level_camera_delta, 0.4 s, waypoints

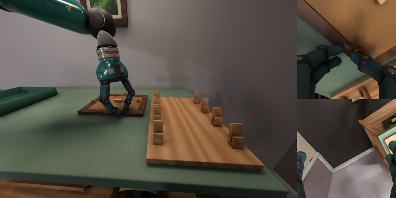R 306 -95 -54, 0 100 1, -83 -1 56, 126, tips 0 -75 146, 12 74 147, -12 74 147. L -88 152 287, 15 98 -12, 77 -4 64, 12, tips 0 14 144, 12 -14 143, -12 -15 146. Base. Head 25 23. Camera 982, 0 39 92, 100 0 0

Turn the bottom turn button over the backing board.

R500499502 L498511511499441499504t500503502i500495504m500500500 B500500500
